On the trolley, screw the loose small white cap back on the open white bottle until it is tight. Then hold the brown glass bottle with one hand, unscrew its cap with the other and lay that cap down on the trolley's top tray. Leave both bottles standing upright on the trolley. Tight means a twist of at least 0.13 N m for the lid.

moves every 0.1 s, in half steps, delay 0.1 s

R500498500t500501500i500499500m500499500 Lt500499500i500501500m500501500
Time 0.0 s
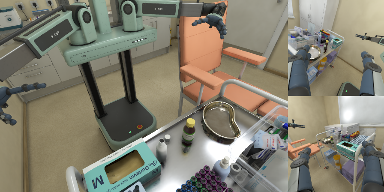C539 R401571340599507486485508401126t500425646i512574647m488574647e352561370 L574557444450515415415473545126t500575645i512426647m488426647e579545499

R515502499495500504500t500512500i500488500m500488500 L490506489497502493500t500488500i500512500m500512500
R538506500487498511500 L476516474493502481500i500512500m500512500
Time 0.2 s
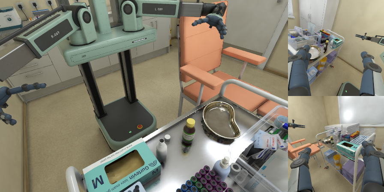C539 R401571340599507486485508401126t500426646i512573647m488573647e352561370 L574557444450515415415473545126t500574646i512427647m488427647e579545499

R573514500473496522500t500511499i500489499m500489499 L454530447485506460500t500489500i500511500m500511500
R605520500457494534500t500507499i500490499m500490499 L434544423476512436500t500492499i500511499m500511499
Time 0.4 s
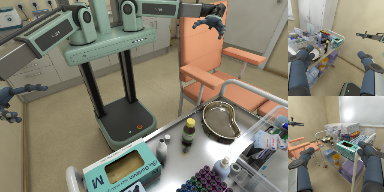C539 R404572340598510486485504401110t500436646i512563647m488563647e354561371 L572558441451516415414479546111t500565646i512437647m488437647e578546498

R627526501440488547500t500506500i500489500m500489500 L420552410466518416500t500494500i500511500m500511500
R636528501429482555500t500506500i500488500m500488500 L418554409462522403500t500494500i500511500m500511500
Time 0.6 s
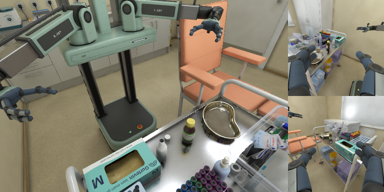C539 R414574340597518486488489401101t500440645i512557646m488557646e361559371 L566562434451519415413500550101t500560646i512442647m488442647e573547494

R636526501425474561500t500506500i500488500m500488500 L420552412460526399500t500494500i500512500m500512500
R633524500424466564500t500507500i500488500m500488500 L424548417461528397500t500493500i500512500m500512500
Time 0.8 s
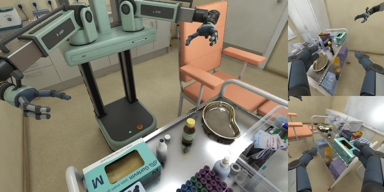C539 R426577340594531486497467406090t500443646i512550647m488550647e373555372 L559567426452524416421530554091t500557646i512449647m488449647e566549487

R629524500425460565500t500508500i500488500m500488500 L428546421461530397500t500492500i500512500m500512500
R624524500427452564500t500509500i500488500m500488500 L432544424461532397500t500492500i500512500m500512500
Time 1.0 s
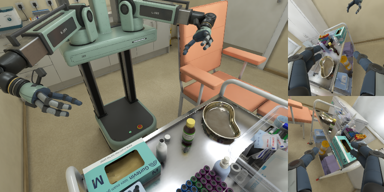C539 R437580340588546487515447416079t500447646i512543647m488543647e385550373 L552572419453529417440558555080t500553646i512456647m488456647e560550481

R622522499430446563500t500509500i500495500m500495500 L436544427462536399500t500491500i500505500m500505500
R620522500435440563500t500509500i500495500m500495500 L436542429464540398500t500491500i500505500m500505500
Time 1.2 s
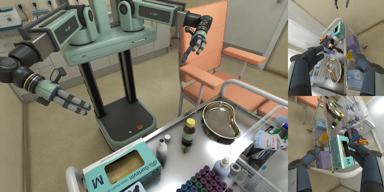C539 R447582340580559488537436433067t500452646i512537647m488537647e397545373 L546576412454534418466579551069t500548646i512463647m488463647e554551476

R620520500441434562500t500509500i500496500m500496500 L436540429464542399500t500491500
R620522500446430562500t500507500i500499500m500499500 L435540430464544399500t500495500i500501500m500501500
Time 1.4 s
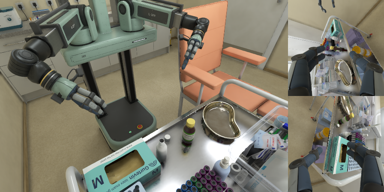C539 R457585340569571489560434454061t500458646i512535647m488535647e410541372 L541580406455539419497590544062t500543646i512464647m488464647e549552470

R623522500452426561500t500507499i500493499m500493499 L434542428465548401500t500493499i500508499m500508499
R624524500458422560500t500505500i500498500m500498500 L434542428466550403500t500495500i500501500m500501500
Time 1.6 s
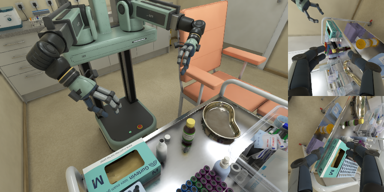C539 R467587340557581490579442479054t500462646i512534647m488534647e423538371 L535583400457543421529590533057t500539646i512465647m488465647e543552465

R629526500465418561500t500507499i500495499m500495499 L432544424467552405500t500490499i500508499m500508499
R635528499473416560500t500517497i500489498m500489498 L431544422467554405500t500499500i500498500m500498500
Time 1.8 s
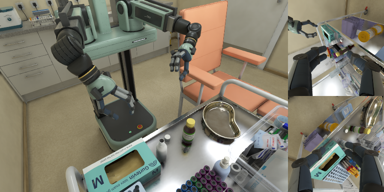C539 R478590340544589491590456506048t500465645i512531646m488531646e438536369 L529588394458548423558579518050t500535645i512469646m488468646e538553459

R640530499480418554500t500501500i500501500m500501500 L426548416468558407500
R640532501487420551500i500504501m500504501 L421550411469560408500
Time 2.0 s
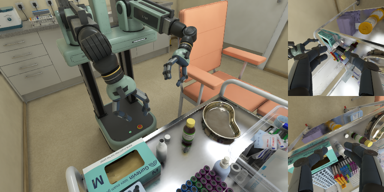C539 R489592340529595493591474532035t500474644i512526645m488526645e455534367 L523592387460552425579561500046t500533645i512470646m488470646e533554453

R627544501492430544500 L419552411472558416500t500501500
R606558499497444535500 L421550416478552426500
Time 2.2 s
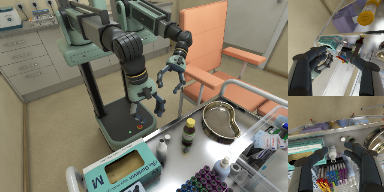C539 R501595340516599495584489553043t500469645i512530646m488530646e473535364 L517596379461556427591536480050t500535645i512467646m488467646e528556446

R572564498498462523500 L434542428483540442500
R539560499 L449532445488528461500
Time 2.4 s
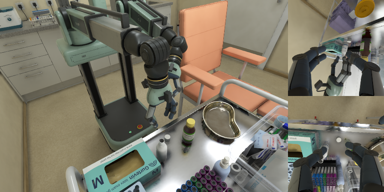C539 R510601340506600496575498566047t500468645i512532647m488532647e488538362 L510601372463560429592515464051t500535645i512467646m488467646e522558438

R515542499 L467520465491516478500
hold
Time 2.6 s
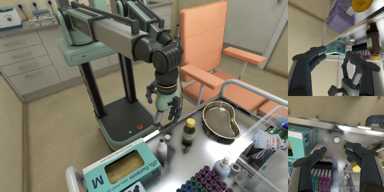C539 R513606340503600496571501570047t500467645i512532647m488532647e495542362 L506604367464561430590503457051t500535645i512467646m488467646e518560433

R500506500
R500500500 L498498501
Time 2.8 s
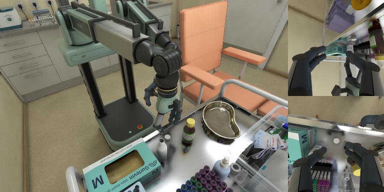C539 R513608340503600496571501571047t500467645i512532647m488532647e495545362 L505605366464561430589500455051t500535645i512467646m488467646e516561431

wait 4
R500496500 L500496500
hold
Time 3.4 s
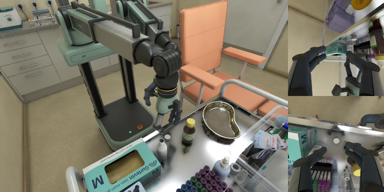C539 R513608340503600496571501570047t500467645i512532647m488532647e495545361 L504605366464561430589500455051t500535645i512467646m488467646e516561431

hold
hold
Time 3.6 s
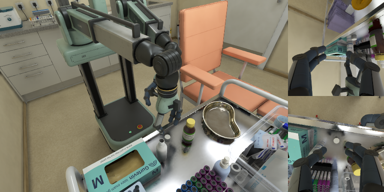C539 R513608340503600496571501570047t500467645i512532647m488532647e495545361 L505604366464561430589500455051t500535645i512467646m488467646e516561431

R499514503t500504500i500495500m500495500
R499532503
R501558502t500504500i500495500m500495500
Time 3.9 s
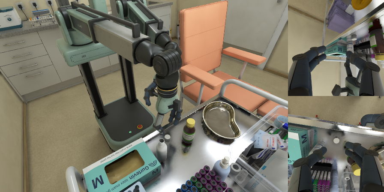C539 R513608340503600496571501570046t500468645i512531647m488531647e495545361 L505604366464561430589500455051t500535645i512467646m488467646e516561431

R502572499t500504500i500495500m500495500
R502572499502498499500t500504500i500495500m500495500
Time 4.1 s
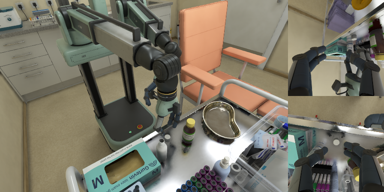C539 R513612340503600496571501570039t500471645i512528647m488528647e495549362 L505604366464561430589500455051t500535645i512467646m488467646e516561431

R500560500t500504500i500495500m500495500
R500540500t500504500i500495500m500495500
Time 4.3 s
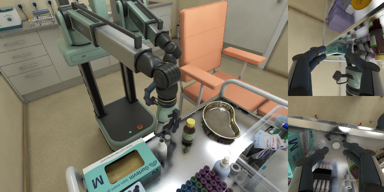C539 R513619340503600496571500571035t500473645i512525647m488525647e495555361 L505604366464561430589500455051t500535645i512467646m488467646e516561431

R500522500t500504500i500495500m500495500
Rt500504500i500495500m500495500
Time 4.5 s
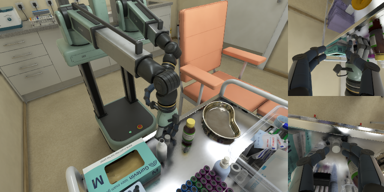C539 R513623340504600497570500571031t500475645i512523647m488523647e495558361 L505604366464561430589500455051t500535645i512467646m488467646e516561431

Rt500504500i500495500m500495500
Rt500504500i500495500m500495500
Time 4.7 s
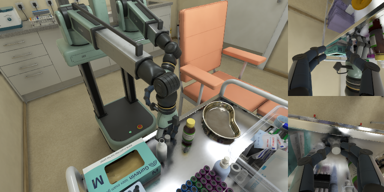C539 R513625340504600497570500571024t500478645i512519647m488519647e495560361 L505604366464561430589500455051t500535645i512467646m488467646e516561431

Rt500504500i500495500m500495500
Rt500504500i500495500m500495500
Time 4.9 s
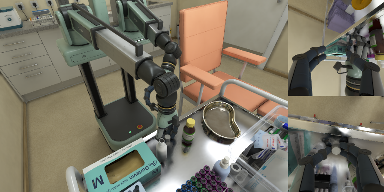C539 R513625340504600497570500571019t500480645i512517647m488517647e495560361 L505604366464561430589500455051t500535645i512467646m488467646e516561431

Rt500499500i500495500m500495500
Rt500504498i500496498m500496498
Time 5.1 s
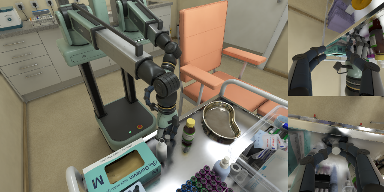C539 R513625340504600497570500571016t500481645i512514647m488515647e495560361 L505604366464561430589500455051t500535645i512467646m488467646e516561431

R500496500t500516494i500489495m500489495
R500474500498502501500t500527487i500483491m500483491
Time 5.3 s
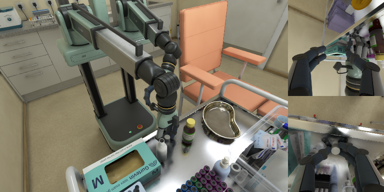C539 R513625340504600497570500571016t500480646i512513647m488513647e495560361 L505604366464561430589500455051t500535645i512467646m488467646e516561431

R498444501t500528486i500481491m500480491
R497408504498496501500i500480491m500479490
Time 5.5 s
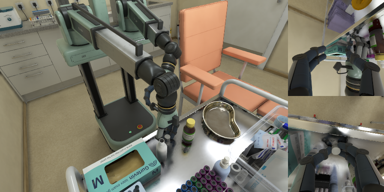C539 R513624340504600496571500571012t500483645i512512646m488513646e495559361 L505604366464561430589500455051t500535645i512467646m488467646e516561431

R495384503501484502500 L501498497
R493376495503452501500 L507492472
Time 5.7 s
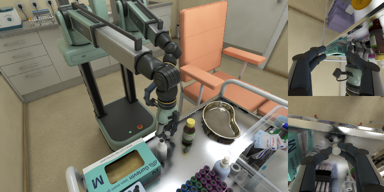C539 R513617340503600496571501571011t500484644i512512646m488512646e495553361 L505604366464561430589500455051t500535645i512467646m488467646e516561431

R487382482507420501500 L512486443
R482394467508398498500 L522480407
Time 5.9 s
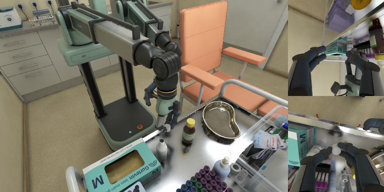C539 R513607340503600496564501577011t500484644i512512646m488512646e495544361 L505604365464561430589500455051t500535645i512467646m488467646e516560430

R475406454508392498500 L529476381
R476424451505408497500 L531478367
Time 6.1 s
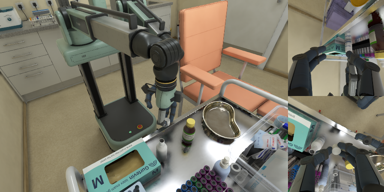C539 R511597337504600500539499592011t500484644i512512646m488512646e493536357 L506603358464561430589500455051t500535645i512467646m488467646e518560423

R478440455503432496500 L528488366502500499500
R486464471501460497500 L516508392
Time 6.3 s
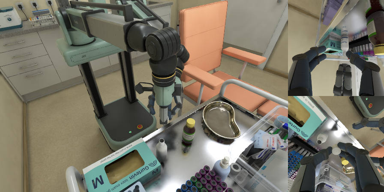C539 R509590333504600503510496599011t500484644i512512646m488512646e492530351 L509601346464561430589500455051t500535645i512467646m488467646e521558412

R493482486 L504526425
L497526462
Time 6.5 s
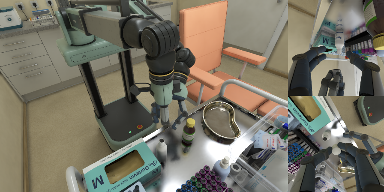C539 R508586330505600504495496600011t500484644i512512646m488512646e490527348 L511601336464562431589501454051t500535645i512467646m488467646e524558401

R500498500
hold
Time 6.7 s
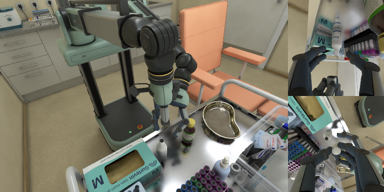C539 R507586329505600505492496600011t500484644i512512646m488512646e490526347 L511604331464562431589500454051t500535645i512467646m488467646e524561396

hold
hold
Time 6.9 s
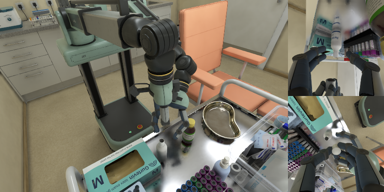C539 R507586329505600505492496600011t500484644i512512646m488512646e490526347 L511605331464562430589500455051t500535645i512467646m488467646e524562396

L497512493
L493530486497500499500
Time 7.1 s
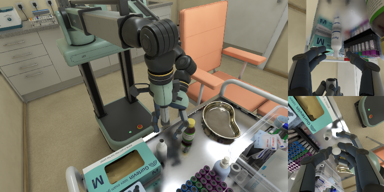C539 R507586329505600505492496600011t500484644i512512646m488512646e490526347 L511605331464562430589500455051t500535645i512467646m488467646e523562396

L487554473
L484568468
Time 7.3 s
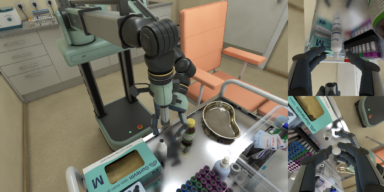C539 R507586329505600505492496600011t500484644i512512646m488512646e490526347 L510608329464562430589500455051t500535645i512467646m488467646e523563395

L482568468
L487556473t500495500i500504500m500504500
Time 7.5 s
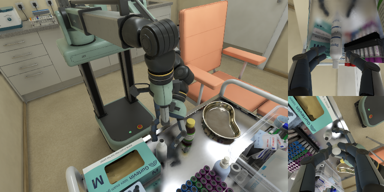C539 R508586329505600505492496600011t500484644i512512646m488512646e490526347 L509614326464562430589500455051t500535645i512467646m488467646e522568393

L491538482
L495522489i500504500m500504500
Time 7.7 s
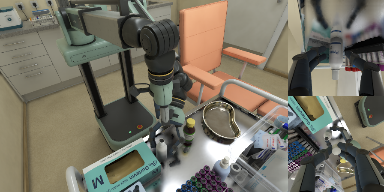C539 R508586329505600505492496600011t500484644i512512646m488512646e490526347 L508619324464562430589500455048t500533645i512468646m488468646e521573390

Lt500495500i500504500m500504500
Lt500495500i500504500m500504500
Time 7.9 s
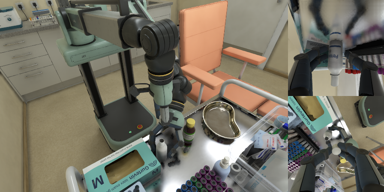C539 R508586329505600505492496600011t500484644i512512646m488512646e490526347 L507621323465562430589499455043t500530645i512471646m488471646e521576389

Li500504500m500504500
Lt500495500i500504500m500504500
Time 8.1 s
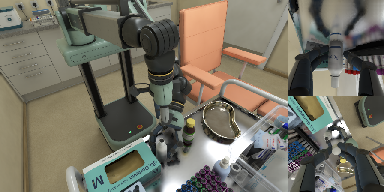C539 R508586329505600505492496600011t500484644i512512646m488512646e490526347 L507621323465562430589499455037t500527645i512473646m488473646e521576389

Lt500495500i500504500m500504500
Lt500501500i500504500m500504500
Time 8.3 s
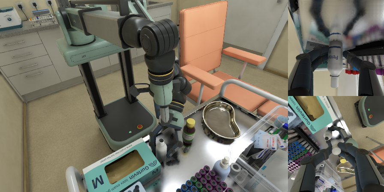C539 R507586329505600505492496600011t500484644i512512646m488512646e490526347 L507621323465562430589499455034t500525645i512475646m488475646e521576389

Lt500495498i500503499
Lt500484495i500511497m500511497
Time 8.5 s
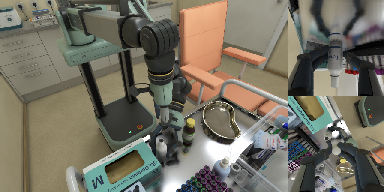C539 R507586329505600505492496600011t500484644i512512646m488512646e490526347 L507621323465562430589499455033t500526646i512476647m488476647e521576389

Lt500473489i500518494m500518494
Lt500472487i500520492m500521492
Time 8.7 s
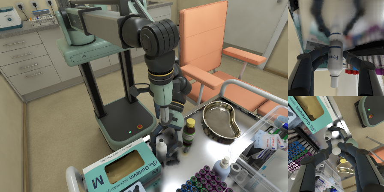C539 R508586329505600505492496600011t500484644i512512646m488512646e490526347 L507621323465562430589499455030t500524645i512476646m488476647e521576389

L499492503t500472487i500522492m500523491
R498496501 L499482503499500503500t500473488
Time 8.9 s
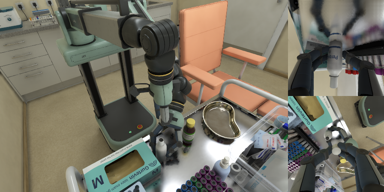C539 R507586329505600505492496600011t500484644i512512646m488512646e490526347 L507621323465562430589499455029t500522645i512477646m488476646e521576389

R493496508 L499466507
R486494516 L496456515
